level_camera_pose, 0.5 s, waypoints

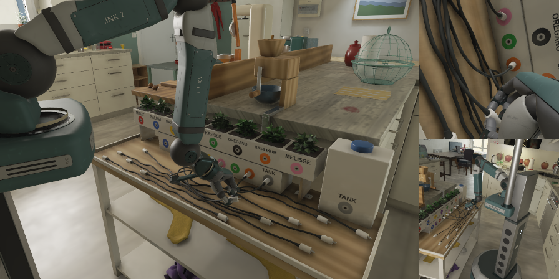R 65 478 656, 42 87 -28, 47 6 88, 0, tips 14 37 104, 19 59 108, 6 44 67. Base. Camera 504, 0 39 92, 100 1 0
R516620414542587472547506588000t500500500i500500500m500500500 B500500500

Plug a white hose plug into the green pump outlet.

R516616414542587472547506588000t508527481i506473478m500500496
